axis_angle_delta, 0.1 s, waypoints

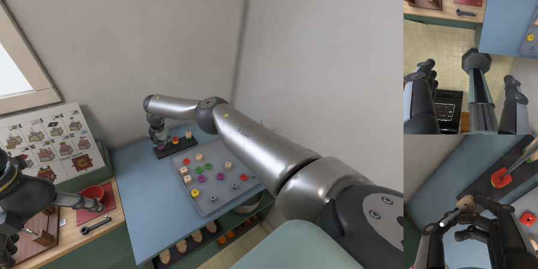R 789 -197 100, 35 -6 -93, -59 -79 -17, 0, tips 0 -26 146, 23 14 147, 0 -15 123, -23 -20 110. L 389 134 365, 0 0 -100, 0 -100 0, 126, tips 0 76 145, 23 -74 147, 0 -74 147, -23 -74 147. Base. Head -32 42. Camera 128 -44 728, 63 -39 -67, -53 -85 0

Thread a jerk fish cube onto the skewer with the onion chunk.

right position: -0.1 -0.3 -2.3; rotation: -0.06 -1.00 -0.06 0.2; gripper: 0.1; thumb: 0.0 0.2 0.0; index: 0.0 -0.3 -0.1; middle: 0.0 0.0 0.0; ring: 0.0 0.0 0.0
left position: 0.0 0.0 0.0
base: 0.0 0.0 0.0
head: 0.6 0.3
